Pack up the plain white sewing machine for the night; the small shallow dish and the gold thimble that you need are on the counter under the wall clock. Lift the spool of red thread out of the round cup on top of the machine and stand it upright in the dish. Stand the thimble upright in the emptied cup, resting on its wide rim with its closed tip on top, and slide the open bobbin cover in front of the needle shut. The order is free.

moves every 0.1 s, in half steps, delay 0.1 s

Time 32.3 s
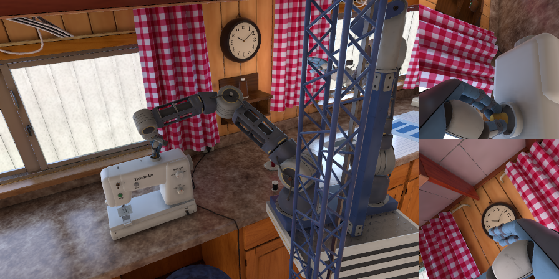C525 R607560568401491491496459591081t513490603i518589604m503590605r489590602e637539480 L431628506470595508473499404008t513473604i520453605m505451605r492464549e511577502

L501512496
hold
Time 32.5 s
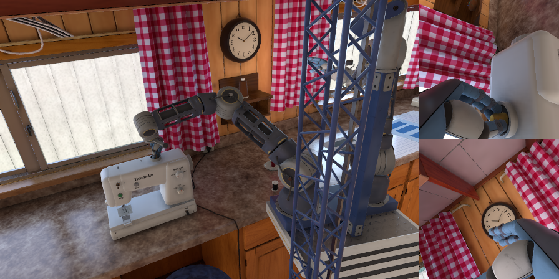C525 R607560568401491491496459591081t513490603i518589604m503590605r489590602e637539480 L431630506470595508473499404008t513473604i520453605m505451605r492464549e511578503

hold
Lt500495499m500504499
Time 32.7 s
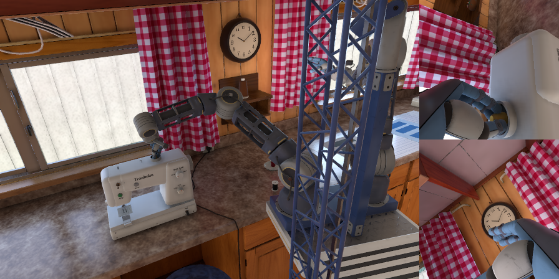C525 R607560568401491491496459591081t513490603i518589604m503590605r489590602e637539480 L431630506470595508473499404008t513473604i520453605m505451605r492464549e511578503

Lt500498500m500501500
Lt500501500i500499500m500499500
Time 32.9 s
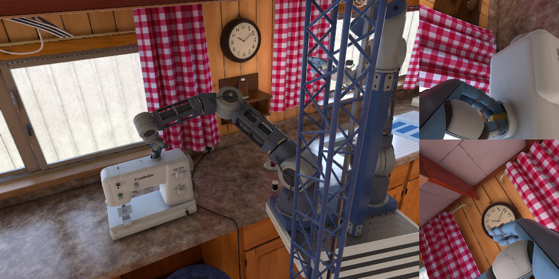C525 R607560568401491491496459591081t513490603i518589604m503590605r489590602e637539480 L431630506470595508473499404009t513473604i520453605m505451605r492464549e511578503

Lt500503500i500496500m500497500
Lt500505500i500494500m500495500
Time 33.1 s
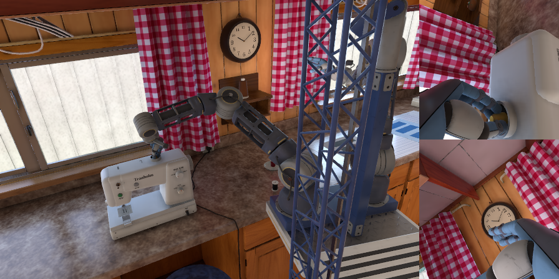C525 R607560568401491491496459591081t513490603i518589604m503590605r489590602e637539480 L431630506470595508473499404010t513474605i520453605m505450606r492464549e511578503

Lt500507500i500490500m500492500r500501503
Lt500508500i500489500m500494500r500501504
